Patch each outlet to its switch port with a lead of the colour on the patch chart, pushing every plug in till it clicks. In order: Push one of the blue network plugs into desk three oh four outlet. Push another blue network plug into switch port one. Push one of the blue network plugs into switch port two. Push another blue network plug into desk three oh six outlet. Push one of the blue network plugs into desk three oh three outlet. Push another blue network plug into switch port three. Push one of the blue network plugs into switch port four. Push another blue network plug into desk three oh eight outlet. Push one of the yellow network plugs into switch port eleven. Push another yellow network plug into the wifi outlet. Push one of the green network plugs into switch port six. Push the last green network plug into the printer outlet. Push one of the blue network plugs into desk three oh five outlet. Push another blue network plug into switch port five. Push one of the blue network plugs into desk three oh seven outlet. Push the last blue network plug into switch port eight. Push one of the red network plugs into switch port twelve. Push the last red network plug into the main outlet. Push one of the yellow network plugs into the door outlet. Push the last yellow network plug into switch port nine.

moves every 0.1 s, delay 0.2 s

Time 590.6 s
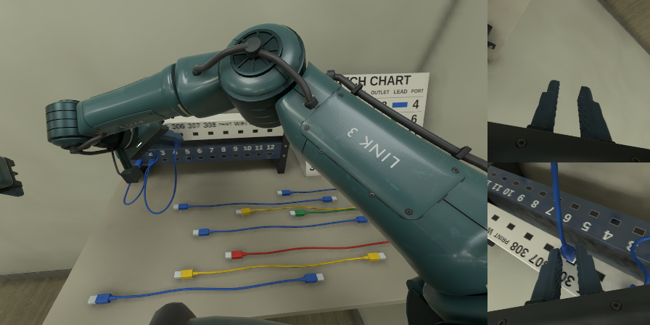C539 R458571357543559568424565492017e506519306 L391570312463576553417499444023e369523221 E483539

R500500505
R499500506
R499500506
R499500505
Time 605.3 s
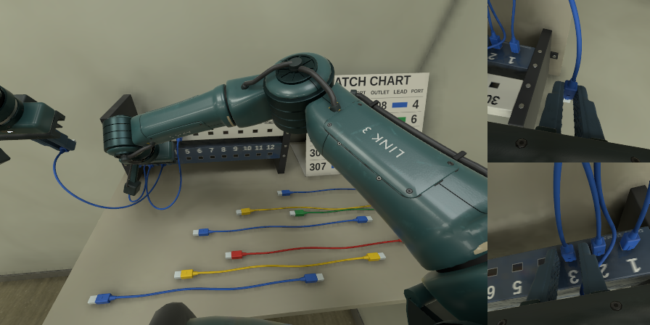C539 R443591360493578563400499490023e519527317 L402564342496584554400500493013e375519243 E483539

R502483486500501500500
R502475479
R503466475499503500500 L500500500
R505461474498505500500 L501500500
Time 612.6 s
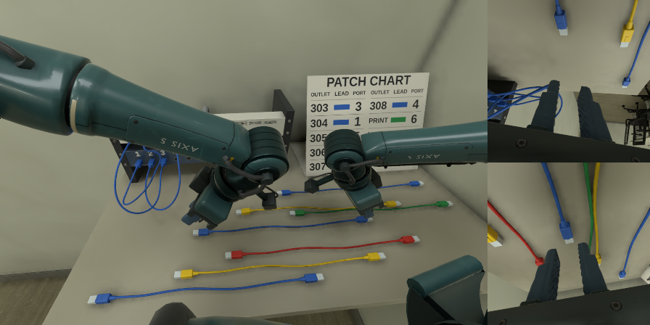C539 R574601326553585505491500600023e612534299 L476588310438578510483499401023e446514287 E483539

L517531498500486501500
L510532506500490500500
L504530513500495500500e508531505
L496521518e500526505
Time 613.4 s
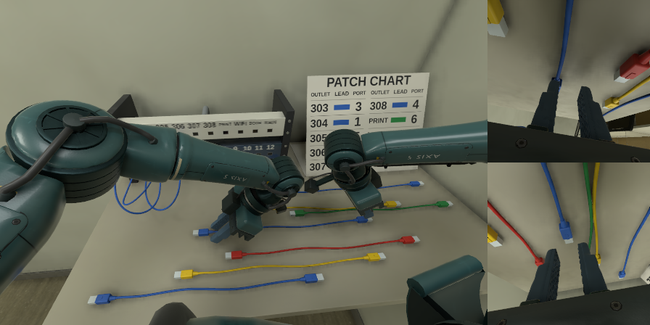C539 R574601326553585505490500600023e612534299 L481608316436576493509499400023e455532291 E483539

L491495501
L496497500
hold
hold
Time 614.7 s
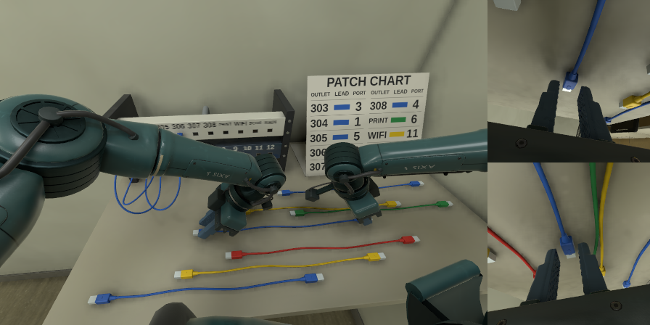C539 R576610327553585505491500600023e612536299 L475609317436577494509499400023e451532292 E483539

hold
L500501500
R500502500500500500484 L500501500500500500484
hold
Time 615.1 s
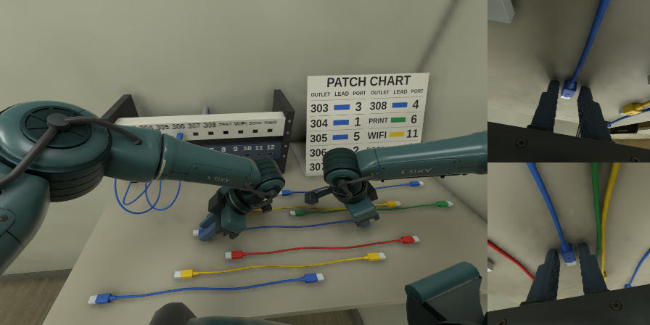C539 R576611327553585506491499600023e612537300 L475611317436577494509500400023e451533292 E483539

hold
hold
R500501502 L500500501
R500497502 L500496501
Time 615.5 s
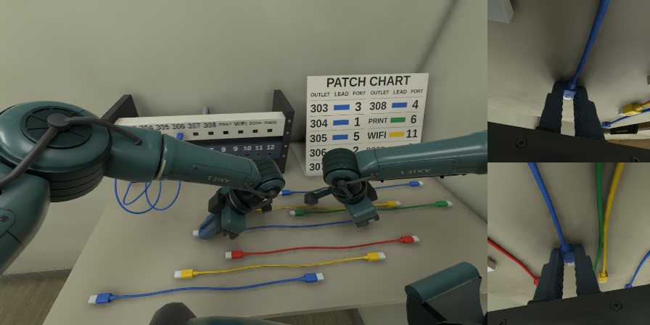C539 R576611326553584505491500600013e612537300 L475611317436577494509500400013e451533292 E483539

R499492502 L500491501500501500500
R495483500500497500500e500492499 L498482500500504500500
R489476500500493500500 L495476500500507500500
R480472500500488500500 L492473500500512500500
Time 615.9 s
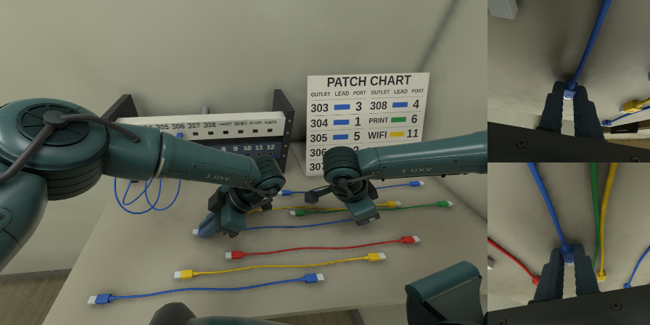C539 R575609327553585506490499600013e612535299 L475608317436577495507500400013e450530291 E483539

R473473500499484500500 L490473500500516500500
R469473500499482500500 L488473501500518500500
R468473500500481500500 L487474501500519500500
R468474500500481500500 L487474500499519500500
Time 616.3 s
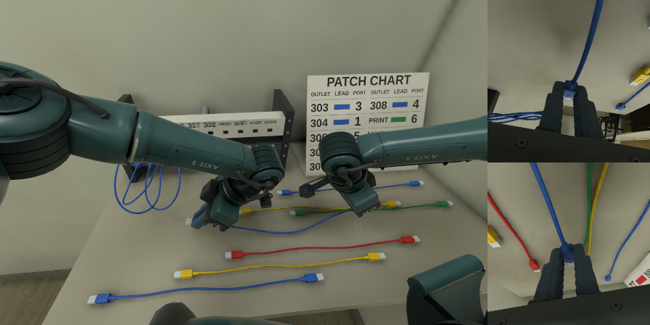C539 R566597327551585515472500596013e608530303 L472597317436577508488500401013e443519289 E483539

R468474500500481500500e482480511 L488473500499519500500
R467474500499481500500e482478510 L488473501500519500500
R467473501500480501500 L488474501500520500500
R467475503500480501500 L488476503500520500500
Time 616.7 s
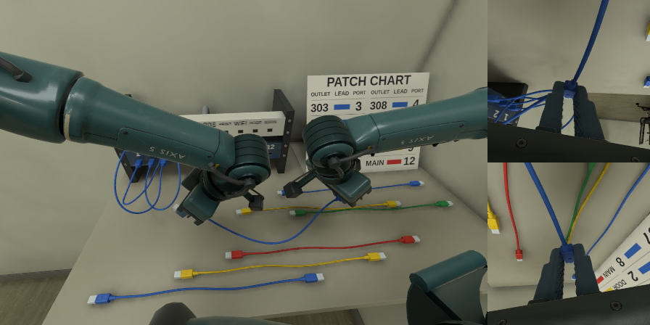C539 R553586327544585529446500584013e600522307 L467586317441577525461500408013e433509284 E483539

R467478505500481500500 L489478506500519500500
R465483510499481500500 L490482511500519500500
R464487515499480500500 L490487516500519500500
R464490518500480500500 L491490521500519500500
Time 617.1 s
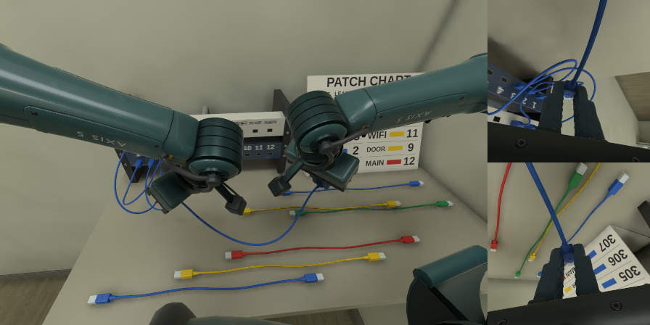C539 R539576328534585540425500566013e593516311 L462576319450576541437500423013e422502278 E483539

R464490519500481500500 L492491522500520500500
R464491520500481501500e483493506 L492491522500520500500
R464491520500480501500 L492491522500520500500
R464491519500480501500 L492491523500519500500
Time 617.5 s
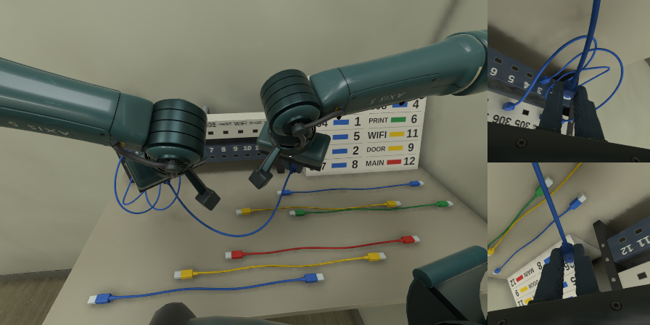C539 R524572335522586547409500542013e585513314 L458571327463576553417500444013e412502273 E483539

R464491519500480500500 L492492523500519499500
R463491520500480500500 L491492522500520499500
R464491519500481500500 L492493521500519500500
R469492516500484501500 L493499520501517500500
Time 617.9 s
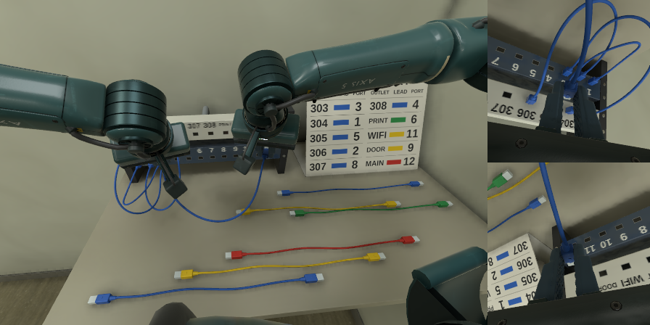C539 R509568344507586551401500515013e578512316 L455568337480576561405500468013e401505268 E483539

R477494513500487501500 L495509517501513500500
R486496508500492500500 L497524513500508500500e495513504
R494498503500496500500 L499535510
L500539510500501500500
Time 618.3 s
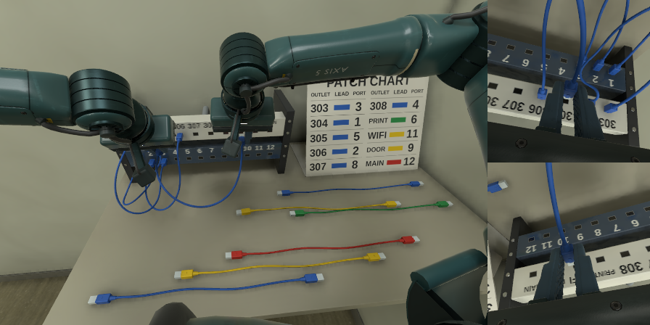C539 R497565350496586551400499493013e573513318 L452569345493576565400500490013e397509267 E483539

R500500500 L501537512
L501530515
L501523516
L500515513
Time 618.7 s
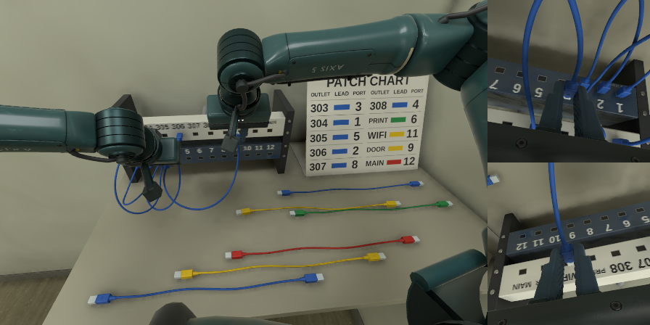C539 R496565350495586551400499491013e573513318 L452584350494576565400500492013e399518273 E483539

L501509509
L500503505
L500501502
hold
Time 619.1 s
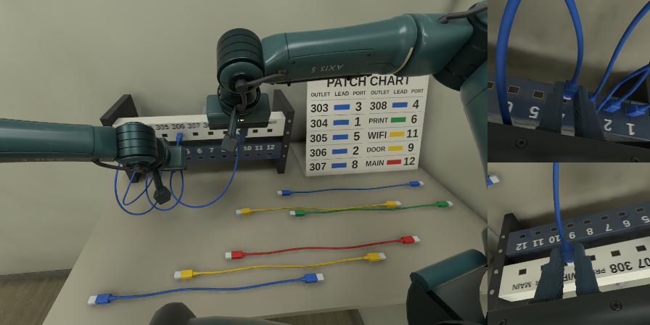C539 R496565350495586551400499491013e573513318 L453590355495576565400500492013e401521276 E483539

hold
L501500504
L501499509
L500499510
L500500508
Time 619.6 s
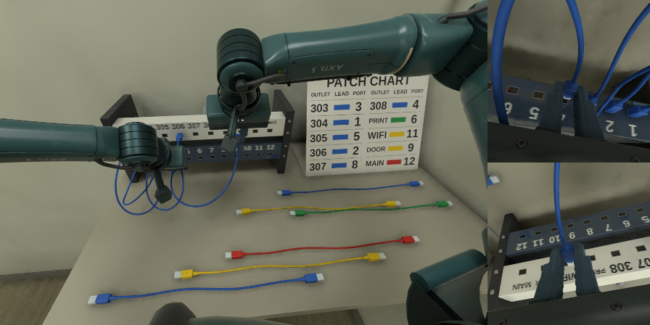C539 R496565350495586551400499491013e573513318 L453590356495576565400500492013e401521277 E483539

L500500507
L499500508
L499500509
L499500510
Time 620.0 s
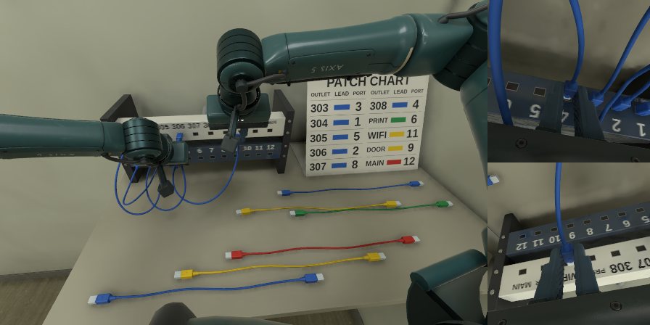C539 R496565350495586551400499491013e573513318 L452590359494576565400500492013e403522278 E483539

L499500512501500500500
L499500513
L499500512
hold
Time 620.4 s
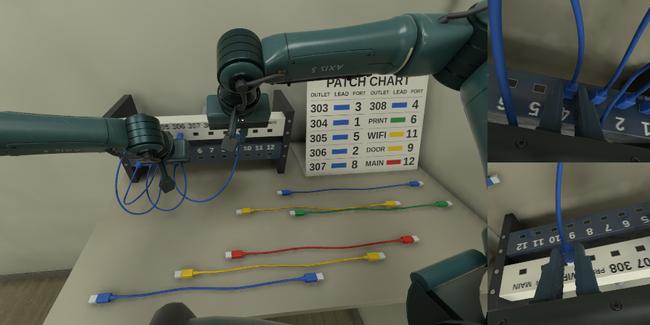C539 R496564350495586551400499491013e573513319 L452590362494576564400500492013e404523279 E483539

L500500502
L500500497
L500500496
hold
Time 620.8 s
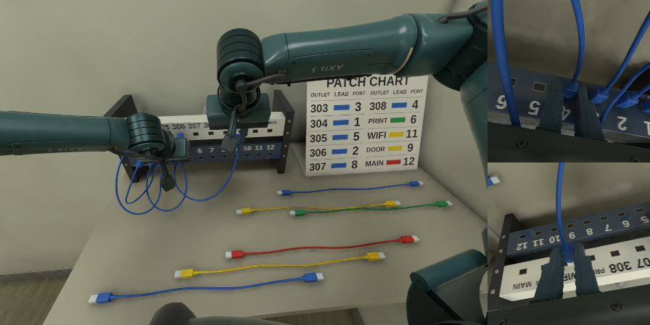C539 R496565350495586551400499491013e573513318 L452590362494576565400500492013e403523278 E483539

L501500496
hold
L501500496499500500510
hold
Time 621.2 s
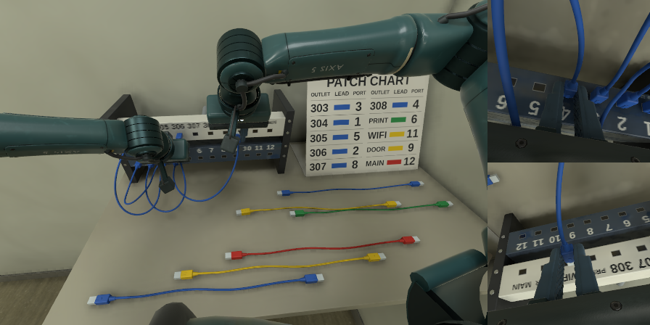C539 R496565350495586550400499491013e573513318 L452590362495575566400500492013e403523278 E483539

hold
hold
L500500500
L500496496
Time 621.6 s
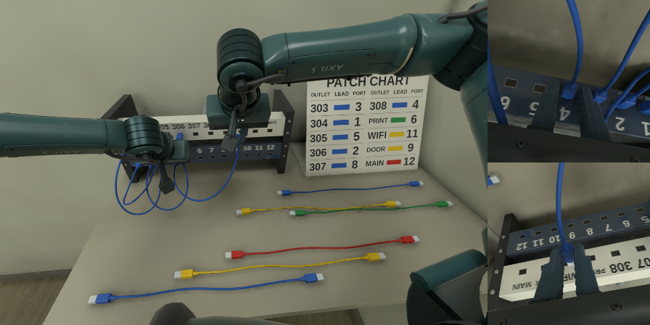C539 R496565350495586551400499491013e573513318 L452590361495576565400500492023e403522278 E483539

L500491492
L501482485e495484491
L501473478500498500500
L499465473500494500500
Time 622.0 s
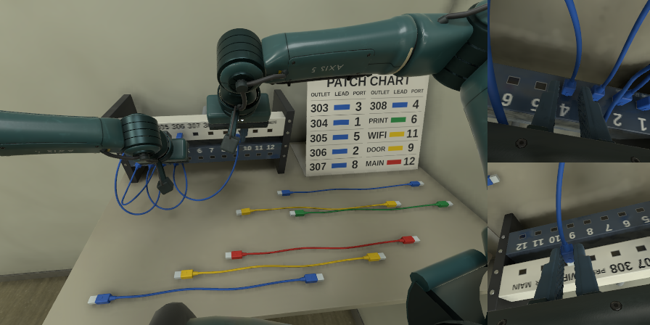C539 R496565350495586551400499491013e573513318 L453587358495576565400500492023e402519276 E483539

R499500500 L497461471500491500500
R493502501 L493462469500488500500
R484503501 L488469466500486500500
R471506502 L479482462500486501500
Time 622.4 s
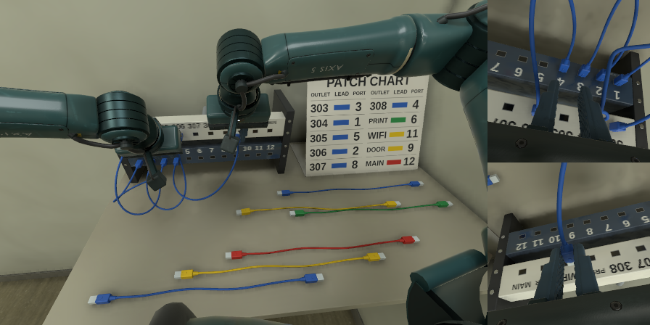C539 R495565350495586550400499491013e572513318 L451571346487576564402500481023e399509269 E483539

R463509505e463499506 L471494458499486501500
R466511510 L466503457499486500500e481494474
R475511514 L465507457500485500500e480497474
R487509514 L466507457500486500500e481500474
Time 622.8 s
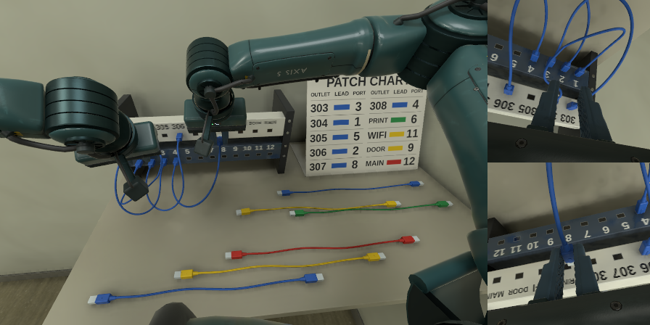C539 R482568353495586550400500492013e559513321 L441567329475576560408500462023e393504259 E483539

R495506511 L469507460499487501500
R499503506 L475505469499490500500
L483504480499493500500
L491502491
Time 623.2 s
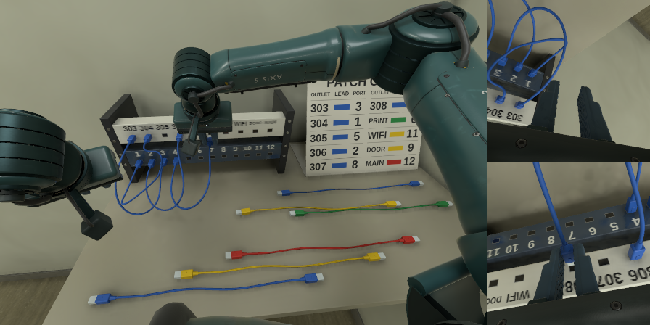C539 R478571357495586550400499491013e555515322 L429570313465576555416500446023e385505249 E483539

L497501497
hold
R500500500
hold
R499500504501500500500
